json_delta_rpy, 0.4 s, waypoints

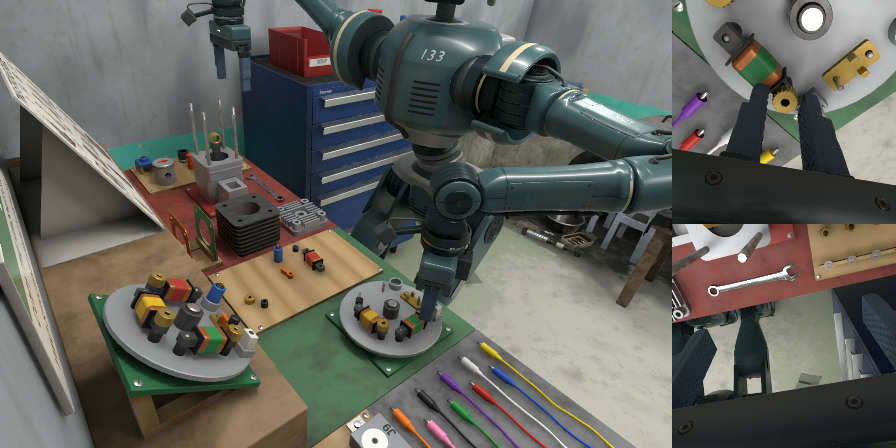R 356 -322 259, 0 0 -100, 0 -100 0, 110. L 366 333 59, 0 0 -100, -83 -56 0, 24. Base. Camera 805 614 525, -54 -64 -54, -78 62 5

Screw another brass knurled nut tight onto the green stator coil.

{"right": {"position": {"x": 0.0, "y": 0.0, "z": 0.1}}, "left": {"position": {"x": 0.2, "y": -0.1, "z": 0.1}, "rotation": {"roll": 0.0, "pitch": 0.0, "yaw": -1.3}, "grip": 0.00}, "base": {"forward": -0.2, "left": 0.2, "turn_left": 0.0}}
